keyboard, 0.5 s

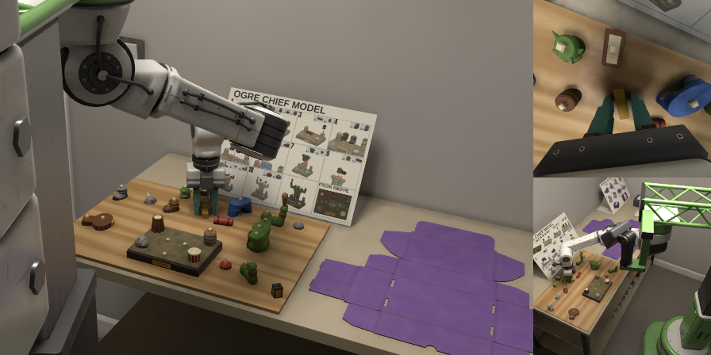R -107 787 1435, 1 100 0, 99 -1 15, 32. Base. Camera 1651, 3 43 90, 100 -7 0

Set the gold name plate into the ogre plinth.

> r1 x8
